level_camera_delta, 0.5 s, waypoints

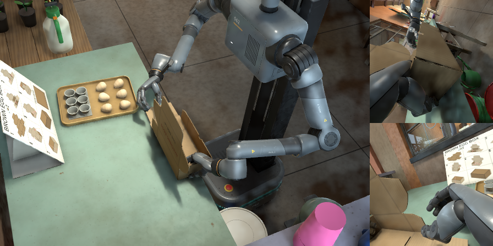R -79 1210 1107, 29 46 -84, -88 -22 -43, 31, tips 17 23 124, 26 70 125, 6 71 124, -15 70 121. L 76 1278 830, -57 82 -11, 49 23 -84, 4, tips 16 -34 123, 24 -52 124, 6 -56 125, -14 -61 121. Base. Camera 2080, 3 76 64, 100 -4 0

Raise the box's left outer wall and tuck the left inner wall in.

R500500500500500500501t500501500i500501500m500500500r500500500 L497501499500500501496t502484495i499508497m500505498r500502499
